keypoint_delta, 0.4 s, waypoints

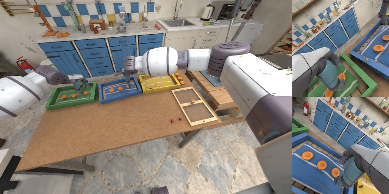R -144 534 604, 0 100 1, -33 -1 94, 50, tips 21 22 154, 30 93 155, 5 93 154. L -476 538 527, 0 100 0, 1 0 -100, 50, tips 21 -23 153, 30 -93 154, 6 -94 155. Base. Head -12 50. Camera 600, 0 77 64, 100 0 0

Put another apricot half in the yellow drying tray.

R546461505501500496500500505t500500500i500501500m500500500 L488467504501500504499500495t500500500i500500500m500500500 B500500500
